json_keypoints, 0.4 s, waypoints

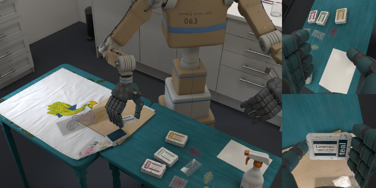R 508 -451 129, 29 -5 -96, 42 -89 18, 90, tips 0 -59 180, 43 57 184, 14 57 184, -14 57 184, -43 57 184. L 679 76 254, -6 -78 -63, -85 37 -37, 76, tips 0 52 180, 43 -50 184, 14 -50 184, -14 -50 184, -43 -50 184. Camera 1686 -539 1147, -79 11 -60, 14 99 -1
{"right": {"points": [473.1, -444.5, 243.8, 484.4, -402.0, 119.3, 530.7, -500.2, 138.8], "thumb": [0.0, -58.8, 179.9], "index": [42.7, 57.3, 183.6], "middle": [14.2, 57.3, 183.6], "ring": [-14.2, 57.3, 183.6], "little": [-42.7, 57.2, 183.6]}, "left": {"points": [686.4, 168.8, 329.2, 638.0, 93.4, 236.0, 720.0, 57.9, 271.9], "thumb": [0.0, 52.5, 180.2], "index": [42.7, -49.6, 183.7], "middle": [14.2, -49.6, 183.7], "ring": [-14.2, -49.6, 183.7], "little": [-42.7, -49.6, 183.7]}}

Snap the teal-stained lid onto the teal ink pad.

{"right": {"points": [466.1, -480.3, 237.8, 467.0, -452.3, 111.8, 513.6, -533.4, 130.1], "thumb": [0.0, -45.7, 179.1], "index": [42.7, 50.6, 183.5], "middle": [14.2, 50.6, 183.5], "ring": [-14.2, 50.6, 183.5], "little": [-42.7, 50.6, 183.5]}, "left": {"points": [686.4, 168.9, 329.1, 637.5, 93.5, 235.9, 720.4, 57.7, 272.2], "thumb": [0.0, 53.7, 180.2], "index": [42.7, -49.7, 183.7], "middle": [14.2, -49.7, 183.7], "ring": [-14.2, -50.0, 183.7], "little": [-42.7, -49.7, 183.7]}}
